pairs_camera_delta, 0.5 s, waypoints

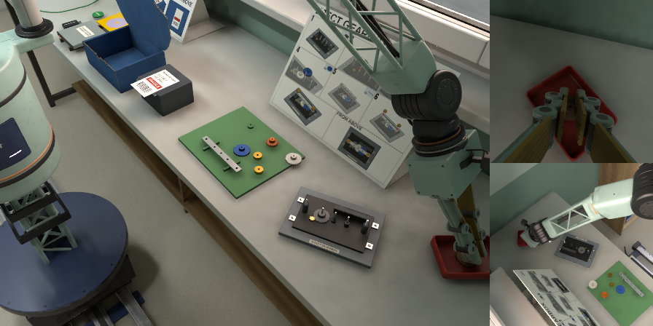R 453 173 826, 41 86 31, -71 51 -49, 11. Camera 757, 0 -69 -72

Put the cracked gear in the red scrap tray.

position x=+0 y=+1 z=+1 rotation rx=+0.0 ry=+0.0 rz=+0.0 grip=+10
